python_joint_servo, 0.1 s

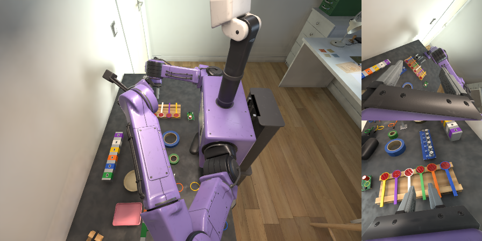R joints 101 -4 -57 92 131 -131 52, 422 -379 88, -3 72 -69, 100 5 0, 33. L joints 143 59 83 123 119 54 14, 378 27 515, 33 -81 -49, -74 -54 39, 94. Torso joints 753. Base. Camera 194 474 915, 3 -62 -78, -100 -6 0
right.servo_j([1.755, -0.076, -0.995, 1.614, 2.283, -2.280, 0.910])
right.gripper.move(0.033)
left.servo_j([2.493, 1.037, 1.449, 2.154, 2.073, 0.937, 0.250])
left.gripper.move(0.094)
torso.move(0.753)
base.move(0.000, 0.000, 0.000)

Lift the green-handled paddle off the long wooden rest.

right.servo_j([1.743, -0.090, -0.995, 1.624, 2.299, -2.278, 0.904])
left.servo_j([2.493, 1.038, 1.450, 2.153, 2.073, 0.938, 0.249])
